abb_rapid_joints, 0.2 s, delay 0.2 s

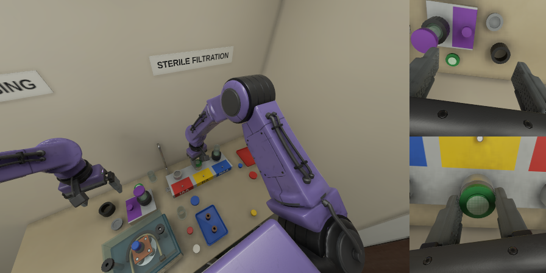R joints 129 2 4 95 2 -40 7, 526 -228 84, 0 0 -100, -20 98 0, 44. L joints 151 14 23 109 -13 -61 46, 471 161 233, 0 0 -100, 7 100 0, 94. Torso joints 825. Base. Camera 121 -41 696, 63 -36 -69, -50 -87 0
T_ROB_R: MoveAbsJ [129.4,2.1,4.5,95.0,1.9,-40.3,7.0], vmax, fine, tool0;
T_ROB_R: g_MoveTo 43.5;
T_ROB_L: MoveAbsJ [151.3,13.8,23.2,108.8,-12.6,-61.0,46.0], vmax, fine, tool0;
T_ROB_L: g_MoveTo 94.0;
Set_torso [824.7];
Set_base [0.0,0.0,0.0];

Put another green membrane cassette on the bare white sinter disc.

T_ROB_R: MoveAbsJ [129.2,2.1,4.5,95.0,1.9,-40.3,7.0], vmax, fine, tool0;
T_ROB_R: g_MoveTo 56.5;
